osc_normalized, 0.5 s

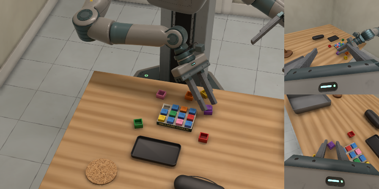R 555 323 38, 30 62 -73, 90 -43 0, 37. L 461 479 243, 76 -49 -43, -43 -87 22, 128. Camera 1700 604 1204, -65 -30 -69, -41 91 -1

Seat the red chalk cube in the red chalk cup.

[0.084, -0.047, 0.166, 0.001, 0.001, -0.070, 0.49, 0.000, 0.000, 0.000, 0.000, 0.000, 0.000, -1.00]
